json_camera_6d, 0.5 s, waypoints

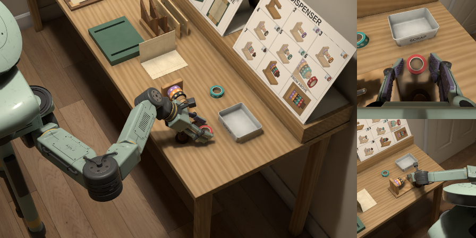R 83 32 1993, 71 35 61, 17 75 -64, 62. Base. Camera 1571, -1 -65 -76
{"arm": {"position": [0.083, 0.032, 1.993], "rotation": [0.682, -0.554, -0.478, 0.167, 0.754, -0.635], "gripper": 0.062}, "base": [0.000, 0.000, 0.000]}

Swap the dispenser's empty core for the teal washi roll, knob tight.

{"arm": {"position": [0.081, 0.015, 1.971], "rotation": [0.716, -0.507, -0.480, 0.149, 0.782, -0.605], "gripper": 0.049}, "base": [0.000, 0.000, -0.001]}
